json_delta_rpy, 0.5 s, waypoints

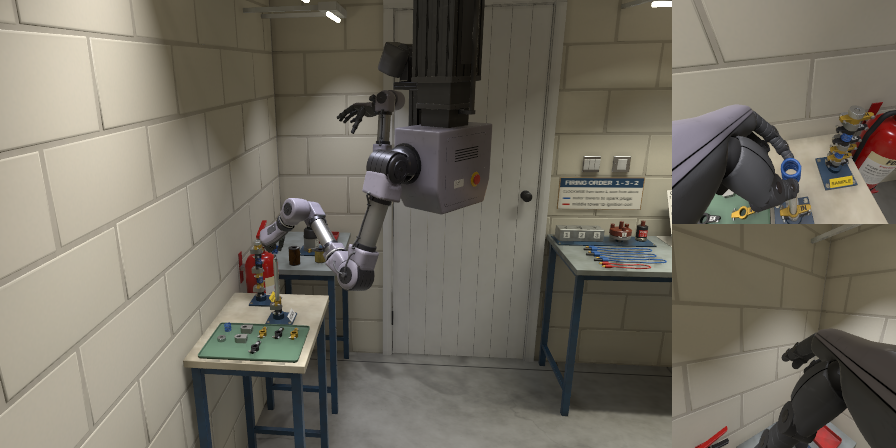R 579 -122 691, 45 50 -74, 89 -24 38, 96, tips 15 -12 123, 26 105 124, 5 106 125, -16 106 122, -40 102 103. L 485 340 289, 32 -38 -87, -64 -77 9, 9, tips 14 -29 124, 22 -63 125, 5 -45 62, -12 -43 55, -28 -40 51. Base. Camera -1016 1383 912, 71 -64 -28, -67 -74 -2

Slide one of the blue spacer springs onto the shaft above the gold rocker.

{"right": {"position": {"x": 0.0, "y": 0.0, "z": 0.1}}, "left": {"position": {"x": 0.9, "y": 0.6, "z": -1.1}, "grip": 0.00, "thumb": {"thumb_x": 4.3, "thumb_y": -16.0, "thumb_z": -4.7}, "index": {"index_x": -1.0, "index_y": 15.3, "index_z": -5.2}, "middle": {"middle_x": 0.0, "middle_y": -0.1, "middle_z": 0.0}, "ring": {"ring_x": 0.2, "ring_y": 0.8, "ring_z": 0.6}, "little": {"little_x": 0.0, "little_y": -1.0, "little_z": 0.0}}, "base": {"forward": -0.1, "left": 0.0, "turn_left": 0.0}}
